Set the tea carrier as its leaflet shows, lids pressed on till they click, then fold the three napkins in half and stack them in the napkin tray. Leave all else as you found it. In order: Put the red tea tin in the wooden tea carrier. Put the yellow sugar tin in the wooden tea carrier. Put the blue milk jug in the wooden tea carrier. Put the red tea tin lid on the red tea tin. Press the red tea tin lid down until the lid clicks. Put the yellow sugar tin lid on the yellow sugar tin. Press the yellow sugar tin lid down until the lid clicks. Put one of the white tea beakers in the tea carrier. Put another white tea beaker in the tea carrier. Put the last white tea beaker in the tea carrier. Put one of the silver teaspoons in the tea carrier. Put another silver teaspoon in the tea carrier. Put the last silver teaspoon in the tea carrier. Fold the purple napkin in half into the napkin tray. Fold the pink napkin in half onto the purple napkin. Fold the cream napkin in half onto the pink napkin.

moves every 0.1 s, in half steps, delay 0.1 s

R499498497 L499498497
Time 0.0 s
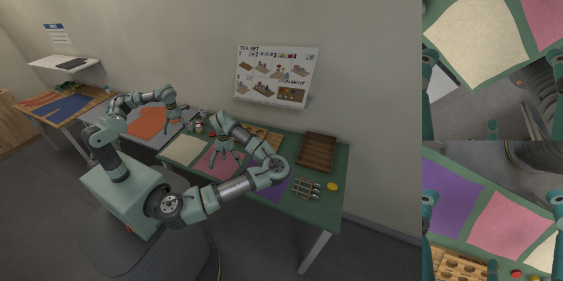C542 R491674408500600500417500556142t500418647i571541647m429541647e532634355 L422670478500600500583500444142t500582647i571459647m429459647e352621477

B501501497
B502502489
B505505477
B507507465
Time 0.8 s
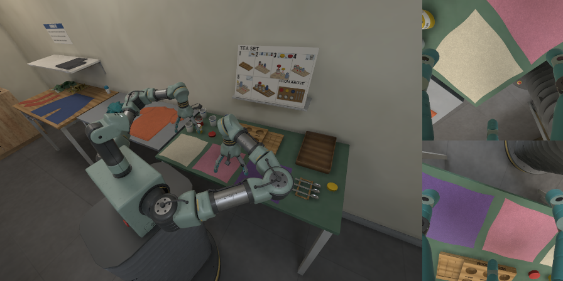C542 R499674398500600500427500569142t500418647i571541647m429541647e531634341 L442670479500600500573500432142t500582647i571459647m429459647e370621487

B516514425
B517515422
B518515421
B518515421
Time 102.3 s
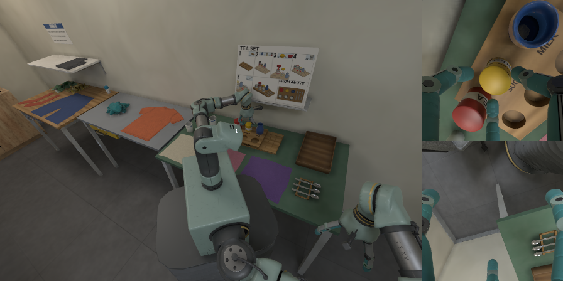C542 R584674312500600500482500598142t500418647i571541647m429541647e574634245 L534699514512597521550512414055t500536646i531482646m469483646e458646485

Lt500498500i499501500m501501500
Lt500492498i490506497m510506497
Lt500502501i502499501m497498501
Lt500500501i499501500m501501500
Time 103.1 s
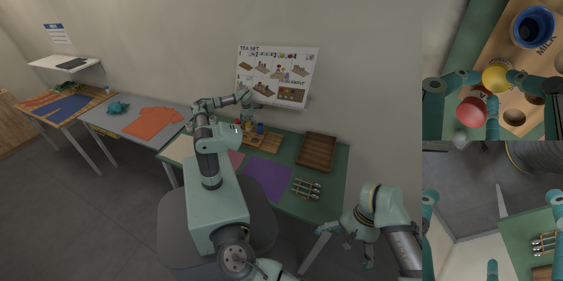C542 R584674312500600500482500598142t500418647i571541647m429541647e574634245 L534698514512597522550513414036t500528645i522487645m478488645e458645485

Lt500494498i492505497m508505497
Lt500501502i504498502m496498502
Lt500497500i495503499m505503499
Lt500501502i502499503m497498503
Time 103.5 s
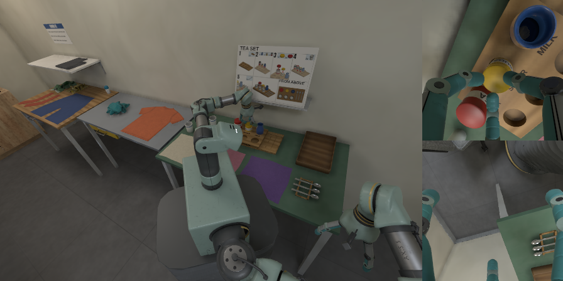C542 R584674312500600500482500598142t500418647i571541647m429541647e574634245 L534698515512597522550513414030t500525645i519489645m481489645e458645485

Lt500495498i494503498m506503498
Lt500485494i482510491m518510491
Lt500500501i503498501m498499501
Li506497503m495497503
Lt500506504i509495505m490495505
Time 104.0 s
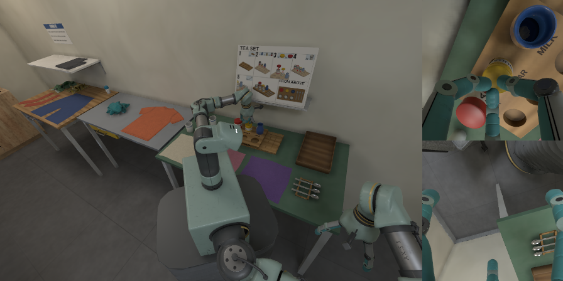C542 R584674312500600500482500598142t500418647i571541647m429541647e574634245 L534698515512597522550513414008t500515643i509495641m491495641e458645485

Lt500502501m498499502
L499498497t500492497i491505496m510506496
Lt500497500i498501500m501501500
Lt500490496i489506495m511506494
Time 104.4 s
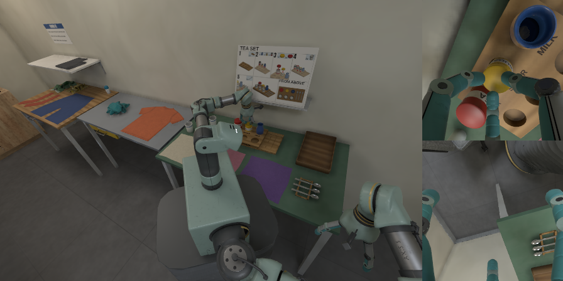C542 R584674312500600500482500598142t500418647i571541647m429541647e574634245 L534698515512597522550513414021t500520646i516491645m485492646e458645485

Lt500501501i503498502m496497502
L498496499t500494498i493504497m508504497
Lt500502502i504498503m496498503
Lt500496499i495503498m505503498
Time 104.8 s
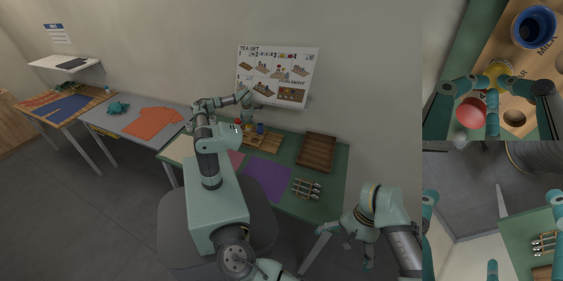C542 R584674312500600500482500598142t500418647i571541647m429541647e574634245 L534698515512597522550513414011t500515645i511493644m489494644e458645485

Lt500487494i484510490m516509490
Lt500499500i499501500m501501500
Lt500495498i493504496m507504496
Lt500505503i505496504m495496504
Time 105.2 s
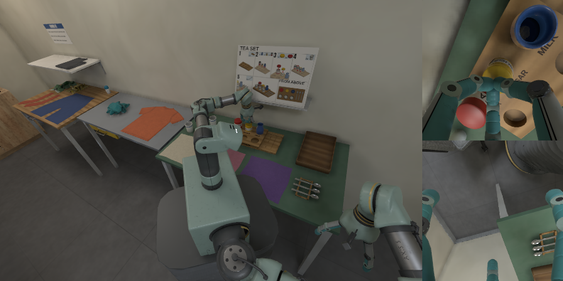C542 R584674312500600500482500598142t500418647i571541647m429541647e574634245 L534698515512597522550513414001t500510644i507497643m494497643e458645485

L499498497t500499500i498500500m502501500
Lt500504502i504497503m496497503
Lt500494498i493504496m507504496
Lt500500501i500500501m501500500
Lt500489494i486508491m514508491
Lt500501502i502498503m497498503
Lt500501501i500499501m500499501
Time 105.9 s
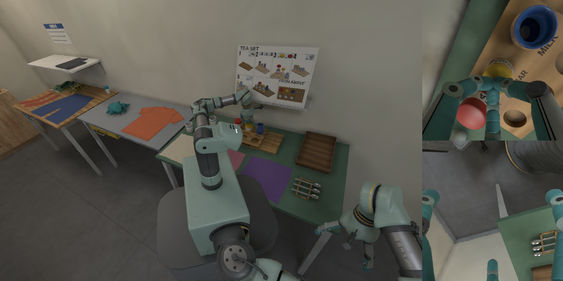C542 R584674312500600500482500598142t500418647i571541647m429541647e574634245 L534698515512597522550513414001t500510645i507496645m493497645e458645485

Lt500502502i502498502m497498502
Lt500497501i497501501m502501501
L498496499
Lt500495500i496502500m503502500
Lt500496498i495503497m505502497
Lt500495498i494503497m506503497
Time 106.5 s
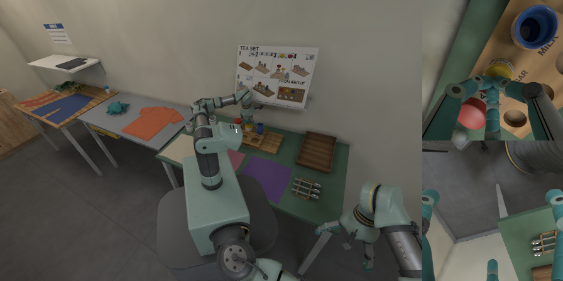C542 R584674312500600500482500598142t500418647i571541647m429541647e574634245 L534698515512597522550513414000t500508647i507496647m493496647e458645485

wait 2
L499500497
L499502497
L499504497i494504497
L499502497
L499502497
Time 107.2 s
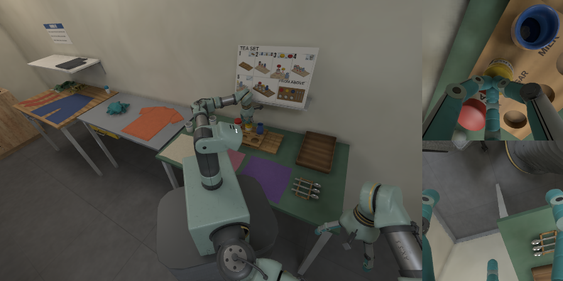C542 R584674312500600500482500598142t500418647i571541647m429541647e574634245 L534699515512597522550513414000t500507647i506496647m493496647e458645485

L498504499t500492496i490506494m510506494
L498506499t500491495i488507492m512507493
L498508499t500480487i475515479m525515480
L498510499t500471478i464521464m535521465
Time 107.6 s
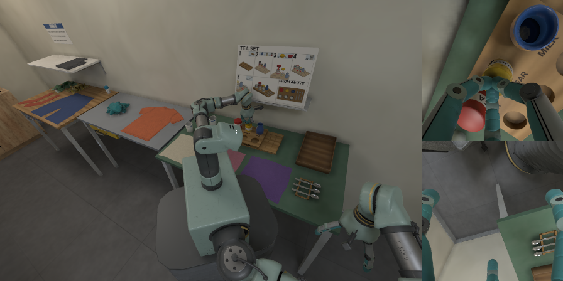C542 R584674311500600500482500598142t500418647i571541647m429541647e574634245 L534699515513597522550513414000t500506646i506496647m494496647e459645485

L496512500t500470477i464522462m536521463
L496514500
L496516500
L495518502
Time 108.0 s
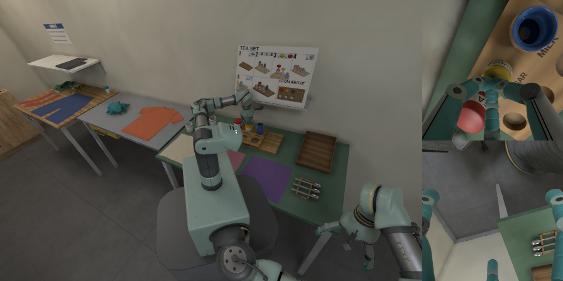C542 R584674311500600500482500598142t500418647i571541647m429541647e574634245 L535700514513597522550513414000t500505645i505496646m495496646e459645485

L495518502
L495520502
L495522502
L495524502
L495526502
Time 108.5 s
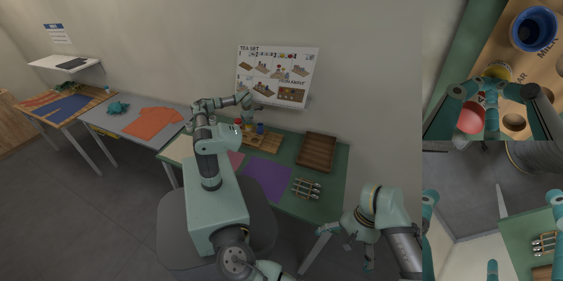C542 R583674311500600500482500598142t500418647i571541647m429541647e574634245 L535700514513597522550513414000t500504645i505496646m495496646e459645485

hold
hold
L494526504i464522463
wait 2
L494520504
L494514504
L494506504
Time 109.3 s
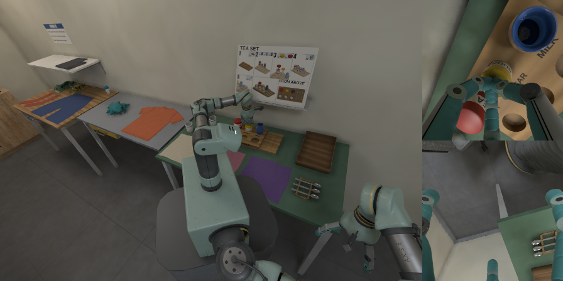C542 R584674311500600500482500598142t500418647i571541647m429541647e574634245 L535700514513597522550513414000t500504645i505496646m495496646e459645485

L495500502
L493494502500500500500
L492488499
L488484491
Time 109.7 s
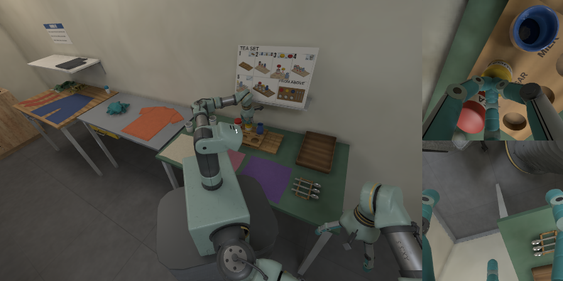C542 R584674312500600500482500598142t500418647i571541647m429541647e574634245 L534700515513597522549513414000t500504645i505496646m495496646e459645485

L486482480t500472479i465521464m534521465
L481484471t500479485i472517474m527517475e485510494
L477486465t500494495i489507491m510507492e481514495
L476488463t500507501i504498500m495498500
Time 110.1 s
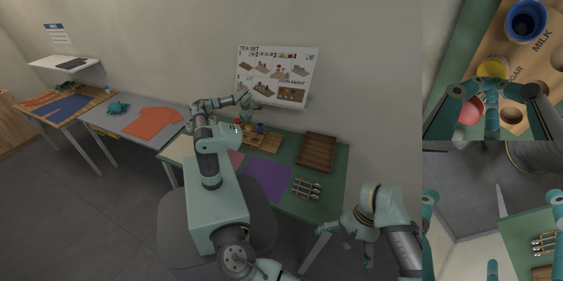C542 R584674312500600500482500598142t500418647i571541647m429541647e574634245 L532698512513597522550513414000t500505645i505496646m495496646e456646485

L476488463i505498501m495498501
L475486465t500508501i507496501m493496501
L473486466t500505501m495497501
L472486463t500506500i506496500m494496500
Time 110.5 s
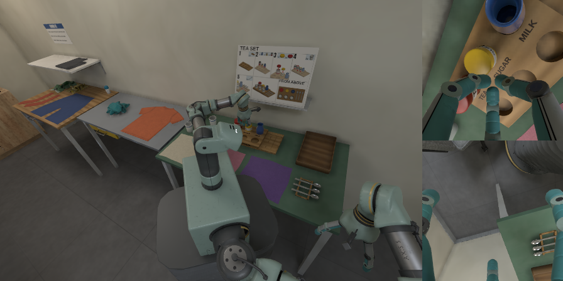C542 R584674312500600500482500598142t500418647i571541647m429541647e574634245 L528696506513597522550513414010t500513646i511494647m489494646e452648483

L470484462t500503500i504498500m497498500
L469484460t500505500i505497500m495497500
L469484460500500500500
L468484462t500506500i505497500m495497500
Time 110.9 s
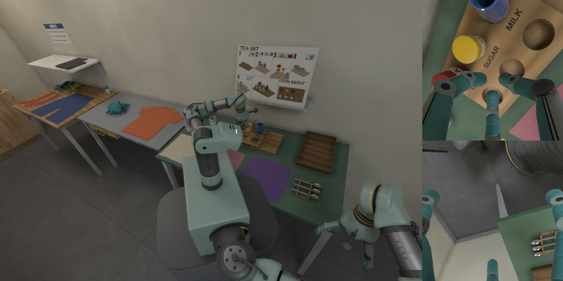C542 R584674312500600500482500598142t500418647i571541647m429541647e574634245 L523694500513597522550513414022t500519647i516491647m484491646e447650482

L470484462t500504500
L468484462t500505500i505497500m495497500e480512492
L470486460
L473486466t500504500i504498500m496498500
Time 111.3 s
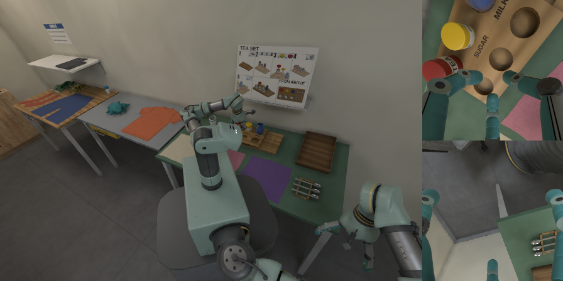C542 R584674312500600500482500598142t500418647i571541647m429541647e574634245 L518692493513597522550513414033t500525647i521488647m479488646e442651480

L477488472
L484492481
hold
hold
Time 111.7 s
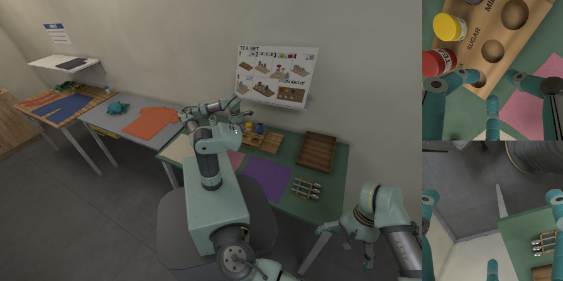C542 R584674312500600500482500598142t500418647i571541647m429541647e574634245 L515690489513597522550513414040t500528647i524486647m476486646e439652479

L499496497
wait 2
B497503500
B488510500
B476520500
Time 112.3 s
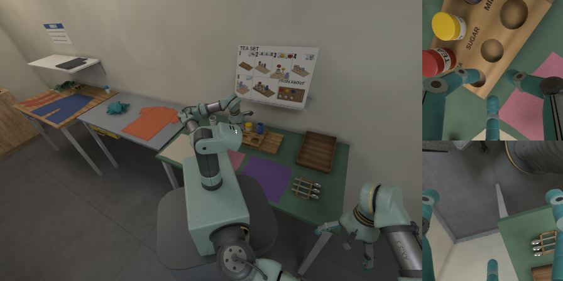C542 R584674312500600500482500598142t500418647i571541647m429541647e574634245 L514690489513597522550513414040t500528647i524486647m476486646e439652479

L489500502501500498500 B466529500
L487500506 B459534500
B458535500
L502498501 B463532499
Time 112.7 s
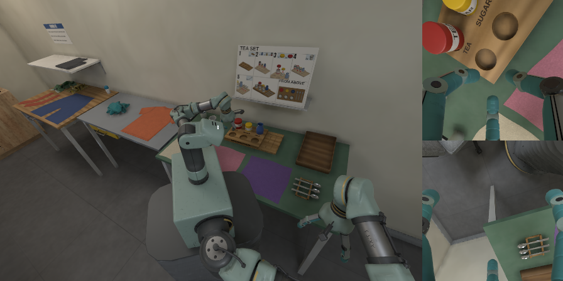C542 R568674320500600500482500598142t500418647i571541647m429541647e559634253 L499690497513597522550513414040t500528647i524486647m476486646e423653487

B472525499
B484514500
hold
hold
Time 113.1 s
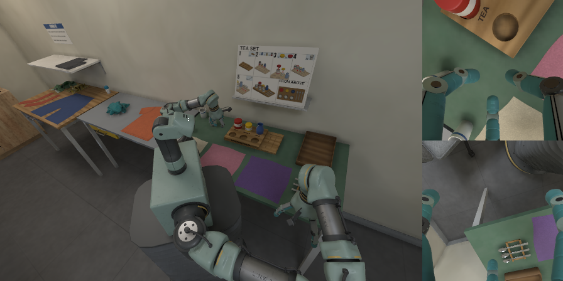C542 R553673329500600499482501598142t500418647i571541647m429541647e544634261 L484691506514597522550513414040t500528647i524486647m476486646e410652496

hold
hold
hold
hold
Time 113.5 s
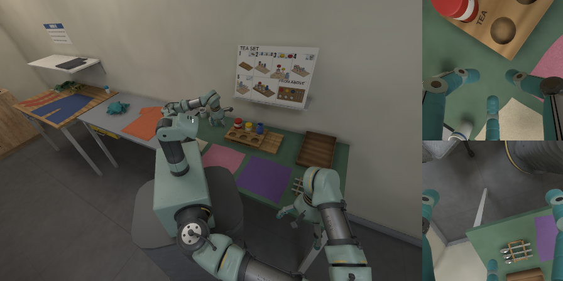C542 R555674328499600500482500598142t500418647i571541647m429541647e545634261 L486690505513597523549514414040t500528647i524486647m476486646e410652496

hold
hold
hold
hold
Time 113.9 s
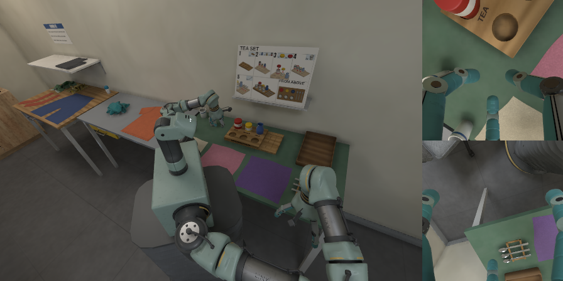C542 R554674328500600500482500598142t500418647i571541647m429541647e544634262 L485690506513597522550513414040t500528647i524486647m476486646e410652496

hold
hold
L492498514497498501500t500502500i501499500m499499500
L488500532495496502500t500504500i503498500m497498500
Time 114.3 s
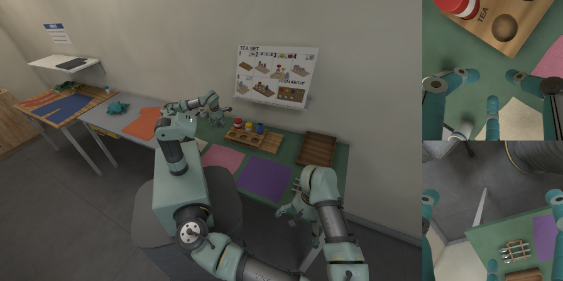C542 R554674328500600500482500598142t500418647i571541647m429541647e544634262 L485690506513597522550513414040t500528647i524486647m476486646e410652496

L482502551492494503500t500503500
L477502564490492505500t500503500i503498500m497498500
L474502571490492505500t500503500i503498500m497498500
L472504577489492506500t500504500i503498500m497498500e509498504
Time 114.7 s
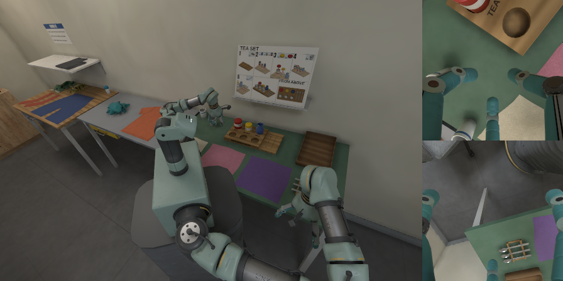C542 R554674328500600500482500598142t500418647i571541647m429541647e544634262 L483691513511598518552510415047t500531647i527484647m473484646e409652495

L472504577489490506500i503498500m497498500
L474504578489490506500t500504500i503498500m497498500
L472504577489490506500i503498500m497498500
L471504579489492506500t500504500i503498500m497498500
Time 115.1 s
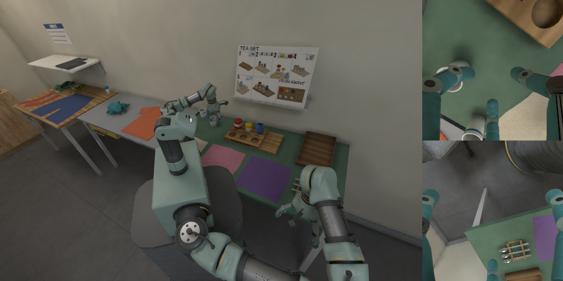C542 R554674328500600500482500598142t500418647i571541647m429541647e544634261 L478692526506599511556506418055t500536647i531482647m469482647e410651496

L471504579489492506500t500503500i503498500m497498500
L472504577490490505500t500503500i503498500m497498500
L475506570490490505500t500503500i503499500m497498500
R499498497 L479512558492492503500t500503500i503499500m497498500
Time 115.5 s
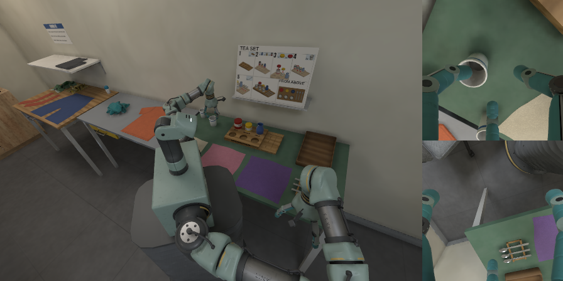C542 R554674328500600500482500598142t500418647i571541647m429541647e544634261 L473694540502600504560502420064t500540647i534480647m466480647e415647498

L487522540
L492534520499498502500t500502500i502499500m498499500e519506505
L495540507e508514501
L496540500m499500500
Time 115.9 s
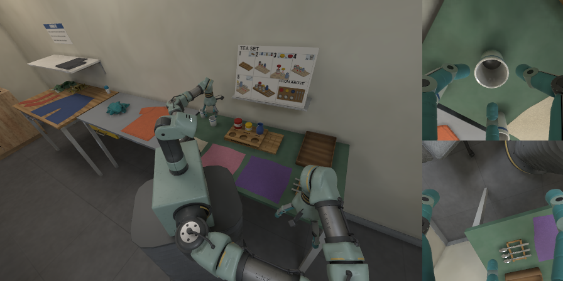C542 R554674328500600500482500598142t500418647i571541647m429541647e544634261 L471698548500600500563500422069t500543647i537479647m463478647e420646500

L496538499
L497538497
L499534497
L499528497
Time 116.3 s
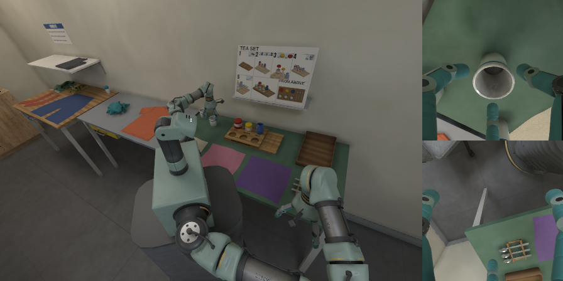C542 R554674328500600500482500598142t500418647i571541647m429541647e544634261 L470705549500600500563500423071t500543647i537479647m463478647e420648500

L499516497
hold
hold
hold
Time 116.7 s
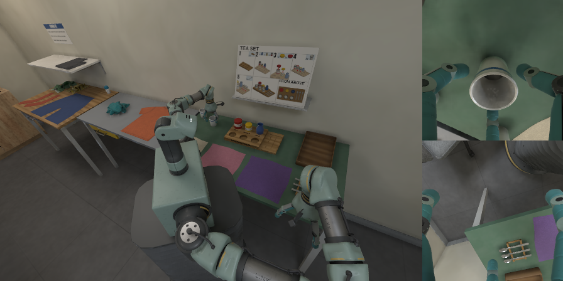C542 R554674328500600500482500598142t500418647i571541647m429541647e544634261 L470709549500600500563500423071t500543647i537479647m463478647e419649499

Lt500496500i496502500m504502500
Lt500488500i489506500m510506500
Lt500494500i496502500m504502500
Lt500496499i494503499m506503499
Lt500495499i493504498m507504498
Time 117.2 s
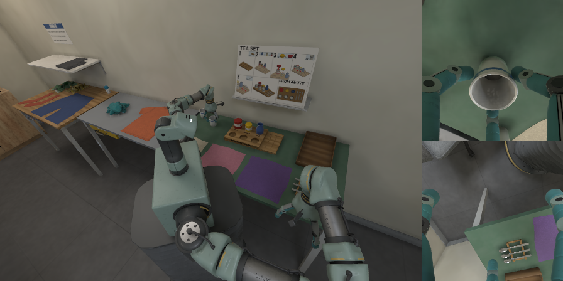C542 R554674328500600500482500598142t500418647i571541647m429541647e544634261 L470709549500600500563500423055t500535647i531482647m469482647e419649499

Lt500494499i492505498m508505498
hold
Lt500495499
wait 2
L499480497
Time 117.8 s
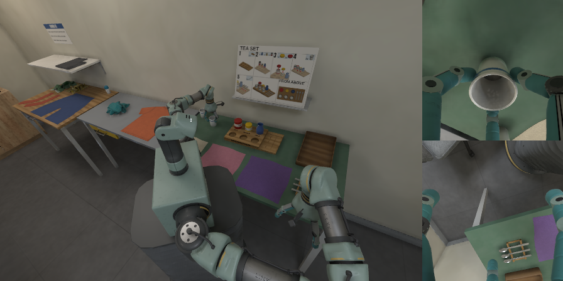C542 R554674328500600500482500598142t500418647i571541647m429541647e544634261 L470709549500600500563500423051t500534646i529483646m471483646e419649499

L499462497
L499446497
L500440494
L505446481500504500500
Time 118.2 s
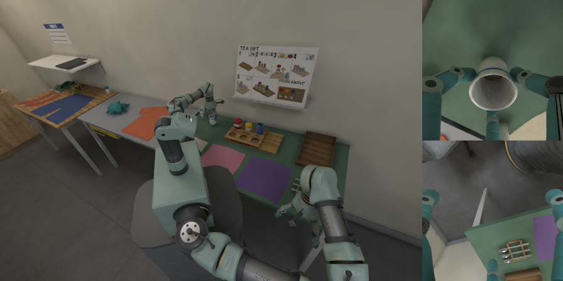C542 R554674328500600500482500598142t500418647i571541647m429541647e544634261 L471704549500600501563500423051t500534646i529483646m471483646e419648499

L511458461500510500500
L520472439500516500500
L525480420500520500500e483510493
L531484409500522500500
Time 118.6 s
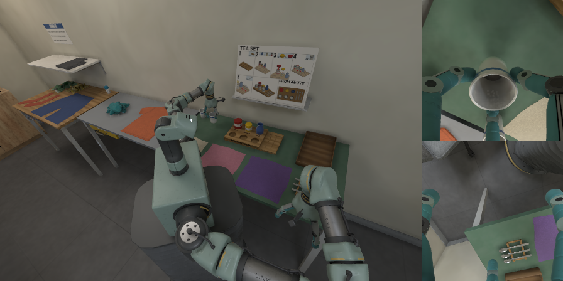C542 R554674328500600500482500598142t500418647i571541647m429541647e544634261 L473697542500600501558500419051t500534646i529483646m471483646e418647499

L533486405500524500500
L535486404497526501500
L536488407497526501500
L547490413498526499500
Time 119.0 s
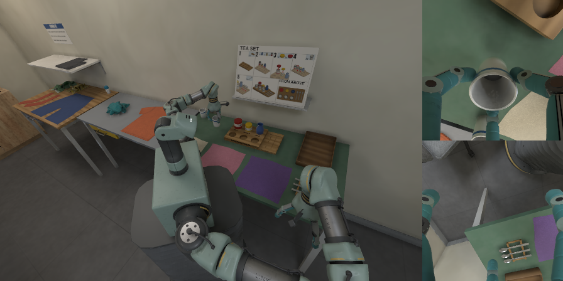C542 R554674328500600500482500598142t500418647i571541647m429541647e544634261 L479695526500600501546501411051t500534646i529483646m471483646e415648498

L558492422500526500500
L567494427500528500500
L572496432500528500500
L572496432498528499500
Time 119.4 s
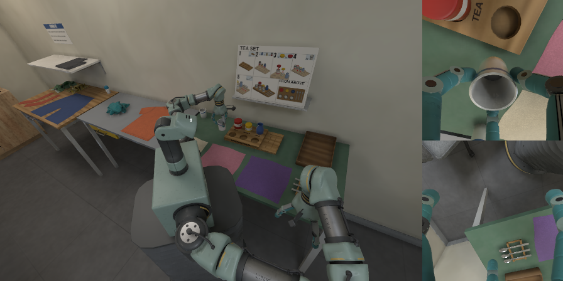C542 R554674328500600500482500598142t500418647i571541647m429541647e544634261 L489695513500600501531501405051t500534646i529483646m471483646e420647500

L570496435498526499500
L566496442498524499500
L559496452501520498500
L555498464500518500500
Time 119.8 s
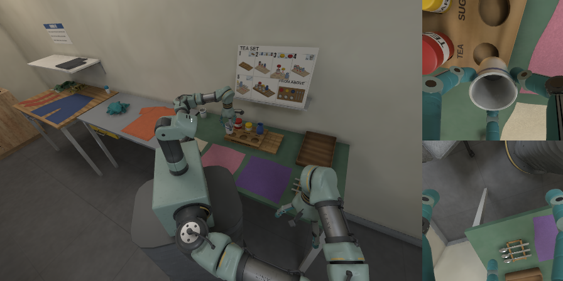C542 R554674328500600500482500598142t500418647i571541647m429541647e544634261 L502695503500600500516500401051t500534646i529483646m471483646e430644502

L553498475500514500500
L552500482500512500500
L554500483499512497500
L554500483499512497500e556486498
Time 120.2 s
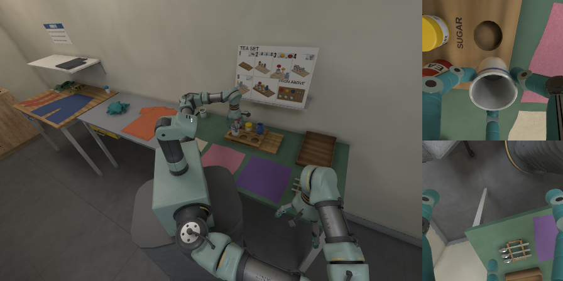C542 R554674328500600500482500598142t500418647i571541647m429541647e544634261 L511695498499600500508500400051t500534646i529483646m471483646e440643503

L552498484501512498500e557482497
L544500485501510498500e550486498
L535504488501508498500
L523508492500506500500
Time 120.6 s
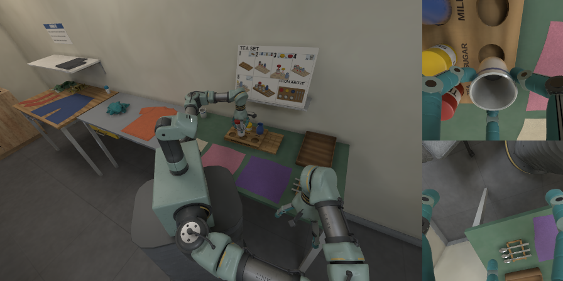C542 R554674328500600500482500598142t500418647i571541647m429541647e544634261 L520696496500600500501500400051t500534646i529483646m471483646e449640503

L513512494
L506516496
L501520496
L499518497
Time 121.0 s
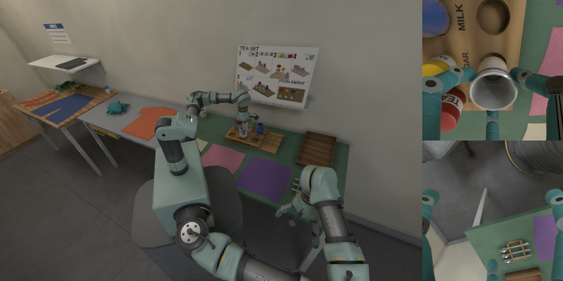C542 R554674328500600500482500598142t500418647i571541647m429541647e544634261 L523699495500600500499500400051t500534646i529483646m471483646e452640503

L498516499
L498514499
L499514497
L499514497
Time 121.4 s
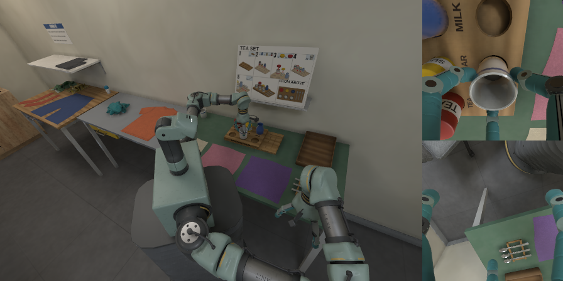C542 R554674328500600500482500598142t500418647i571541647m429541647e544634261 L523703495500600500499500400051t500534646i529483646m471483646e452641503

L499514497
L499512497
L499512497
hold
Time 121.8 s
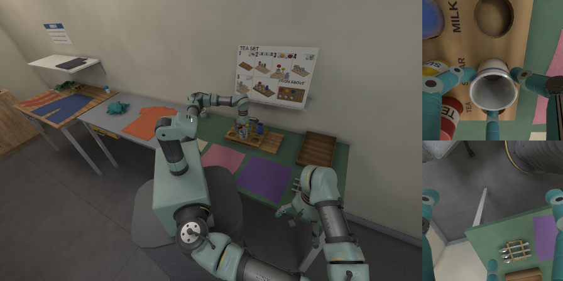C542 R554674328500600500482500598142t500418647i571541647m429541647e544634261 L523706495500600500499500400051t500534646i529483646m471483646e452642503

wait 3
Lt500497499i497502499m503502499
Lt500499500i499500500m501500500
Lt500502500i501499500m499499500
Lt500503500i503499500m498499500
Lt500504500i504498500m497498500
Lt500506500i506497500m494497500
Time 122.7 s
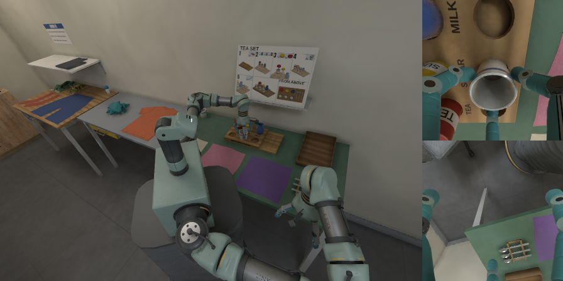C542 R554674328500600500482500598142t500418647i571541647m429541647e544634261 L523706495500600500499500400055t500536647i530482646m470482646e452642503

Li505497500
Li504498500
hold
Lt500501500
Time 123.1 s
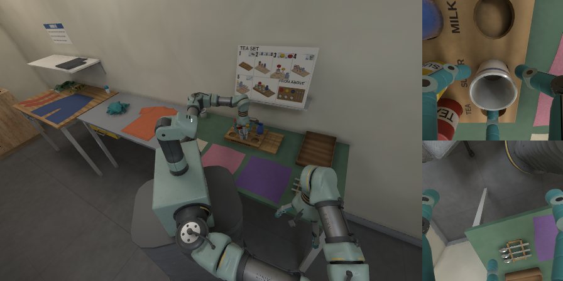C542 R554674328500600500482500598142t500418647i571541647m429541647e544634261 L523706495500600500499500400067t500542646i536479646m464479646e452642503

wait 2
L496486499
L496474499
L499460497
L499450497
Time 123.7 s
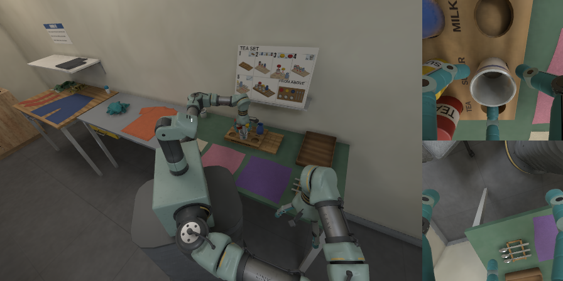C542 R554674328500600500482500598142t500418647i571541647m429541647e544634261 L522704496500600500499500400068t500542646i536479646m464479646e452642503

L496448499
L491450501500498500500
L475462503500496500500
L456472508500492500500
